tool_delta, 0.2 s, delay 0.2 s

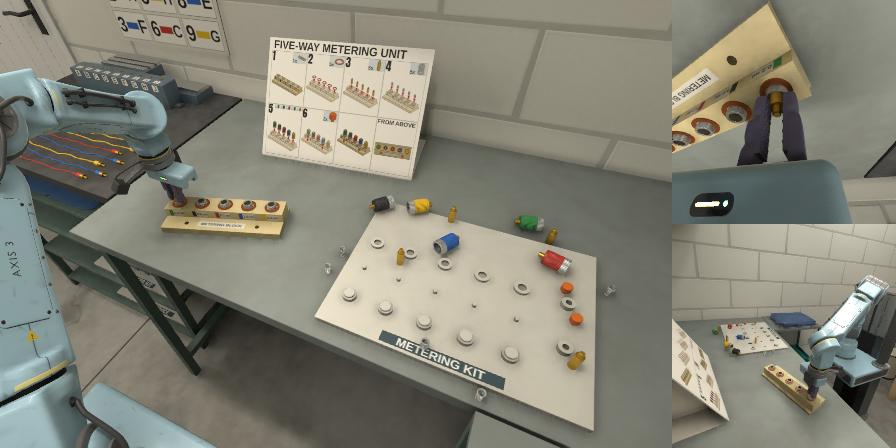R -397 534 656, -1 100 1, -91 -2 42, 13. Base. Camera 599, -4 70 71, 100 5 0

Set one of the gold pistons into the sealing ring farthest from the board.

R500500499500500500515 B500500500
